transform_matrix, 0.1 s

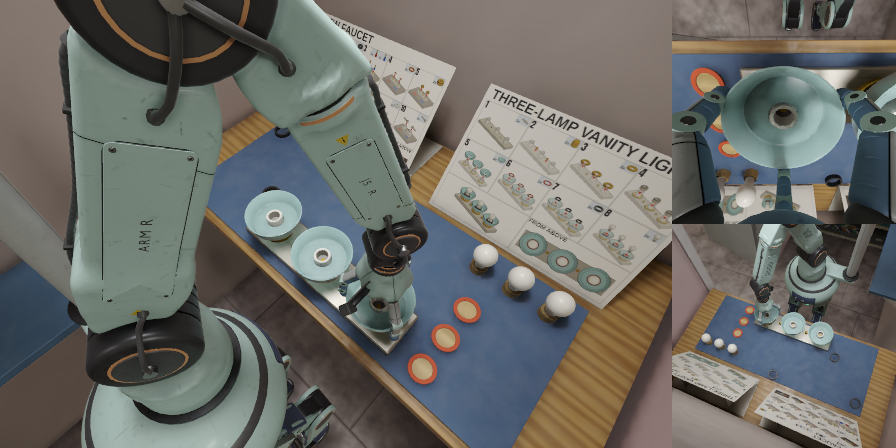R 270 -138 111, -1 1 -100, 50 86 0, 121, tips 0 -71 148, 58 33 147, -58 33 147. Base. Camera 41 -279 743, 39 42 -82, 69 -72 -4
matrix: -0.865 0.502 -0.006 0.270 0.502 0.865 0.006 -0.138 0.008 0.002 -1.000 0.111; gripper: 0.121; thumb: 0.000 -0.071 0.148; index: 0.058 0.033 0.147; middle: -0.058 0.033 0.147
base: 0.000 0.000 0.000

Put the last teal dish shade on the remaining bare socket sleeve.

matrix: -0.864 0.503 -0.005 0.270 0.503 0.864 0.006 -0.138 0.008 0.003 -1.000 0.102; gripper: 0.106; thumb: 0.000 -0.060 0.150; index: 0.043 0.024 0.149; middle: -0.043 0.025 0.149
